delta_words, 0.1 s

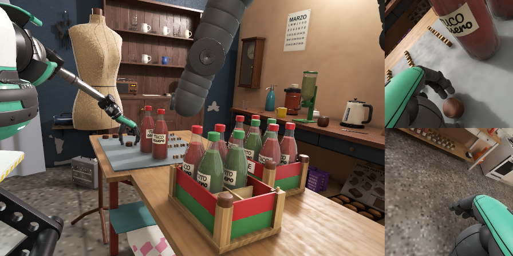R 58 9 121, -1 100 1, 100 1 -4, 96, tips 15 -12 123, 21 106 124, 4 106 125, -13 107 122, -28 104 102. L -293 341 1187, 0 100 0, -97 0 -25, 46, tips 15 -16 125, 24 -77 126, 6 -77 126, -10 -40 66, -21 -39 60. Base. Camera 368, 1 21 98, 100 -6 0

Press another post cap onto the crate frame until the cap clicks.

R right 0t500500500i500500500m500500500r500500500 L left 1 near 1 close 4t500497500i500503500m500503500r500500500l500500500 B500500500
